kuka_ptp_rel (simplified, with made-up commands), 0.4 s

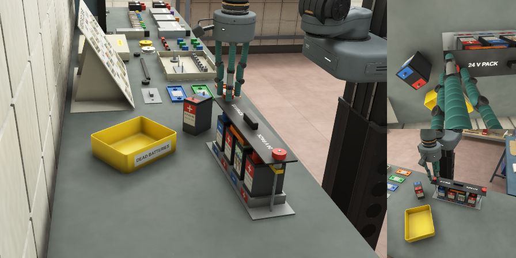R joints -35 17 18 125 -11 43 143, 462 184 153, 0 0 -100, -70 72 0, 35. Torso joints 852. Camera 779 1178 561, -20 -87 -45, -98 21 4

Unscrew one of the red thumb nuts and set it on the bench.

PTP_REL {A1 3.73, A2 -5.84, A3 -0.23, A4 0.43, A5 0.11, A6 -0.09, A7 -22.58}
GRIP(19.7)
